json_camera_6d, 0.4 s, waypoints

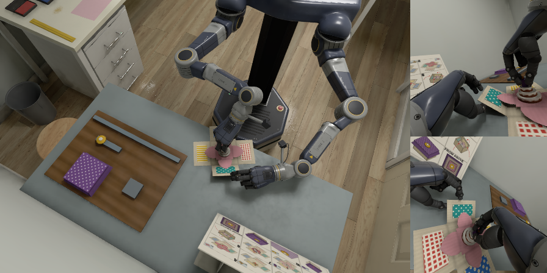R 81 41 1052, -5 49 87, -68 62 -39, 3, tips 15 39 124, 24 57 125, 5 58 124, -10 43 56, -22 41 51. L 121 148 1015, -79 19 58, 59 -3 81, 29, tips 15 -24 124, 24 -68 125, 6 -69 125, -10 -40 66, -21 -39 59. Base. Camera 1020, 1 -44 -90
{"right": {"position": [0.081, 0.041, 1.052], "rotation": [0.733, 0.612, -0.298, -0.679, 0.622, -0.392], "gripper": 0.003, "thumb": [0.015, 0.039, 0.124], "index": [0.024, 0.057, 0.125], "middle": [0.005, 0.058, 0.124], "ring": [-0.010, 0.043, 0.056], "little": [-0.022, 0.041, 0.051]}, "left": {"position": [0.121, 0.148, 1.015], "rotation": [-0.172, -0.982, 0.083, 0.590, -0.035, 0.807], "gripper": 0.029, "thumb": [0.015, -0.024, 0.124], "index": [0.024, -0.068, 0.125], "middle": [0.006, -0.069, 0.125], "ring": [-0.010, -0.040, 0.066], "little": [-0.021, -0.039, 0.059]}, "base": [0.000, 0.000, 0.000]}

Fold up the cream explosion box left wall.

{"right": {"position": [0.082, 0.042, 1.055], "rotation": [0.733, 0.612, -0.296, -0.678, 0.624, -0.389], "gripper": 0.000, "thumb": [0.017, 0.057, 0.117], "index": [0.022, 0.048, 0.122], "middle": [0.005, 0.049, 0.120], "ring": [-0.010, 0.043, 0.056], "little": [-0.021, 0.041, 0.051]}, "left": {"position": [0.119, 0.108, 1.005], "rotation": [-0.171, -0.982, 0.082, 0.590, -0.035, 0.807], "gripper": 0.027, "thumb": [0.015, -0.026, 0.124], "index": [0.024, -0.067, 0.125], "middle": [0.006, -0.069, 0.125], "ring": [-0.010, -0.040, 0.066], "little": [-0.021, -0.039, 0.060]}, "base": [0.000, 0.000, 0.000]}
